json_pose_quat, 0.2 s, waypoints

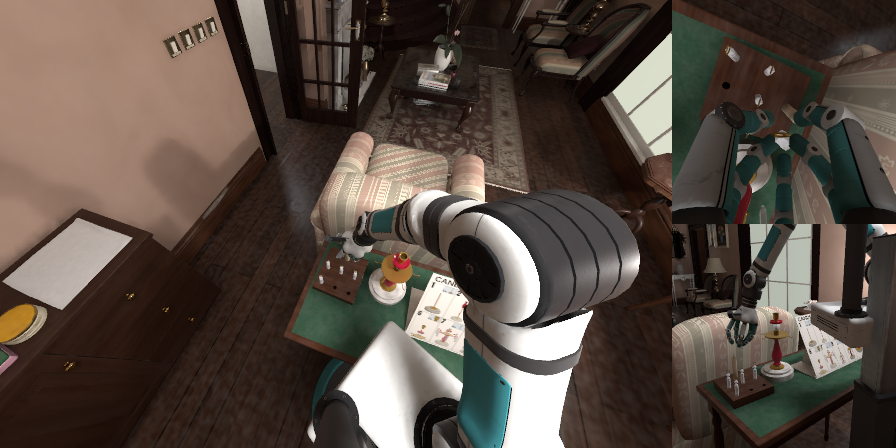R 303 463 965, 2 29 -96, 99 -16 -3, 33, tips 0 -30 147, 29 -10 147, 8 10 146, -18 25 146, -12 -4 147. Base. Camera -7 238 1705, 40 38 -83, 69 -73 0
{"arm": {"position": [0.303, 0.463, 0.965], "rotation": [0.104, -0.755, -0.640, -0.101], "gripper": 0.033, "thumb": [0.000, -0.030, 0.147], "index": [0.029, -0.010, 0.147], "middle": [0.008, 0.010, 0.146], "ring": [-0.018, 0.025, 0.146], "little": [-0.012, -0.004, 0.147]}, "base": [0.000, 0.000, 0.000]}

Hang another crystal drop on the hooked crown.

{"arm": {"position": [0.319, 0.466, 0.965], "rotation": [0.097, -0.705, -0.699, -0.073], "gripper": 0.018, "middle": [0.002, 0.004, 0.142], "ring": [-0.018, 0.024, 0.146], "little": [-0.006, 0.000, 0.144]}}
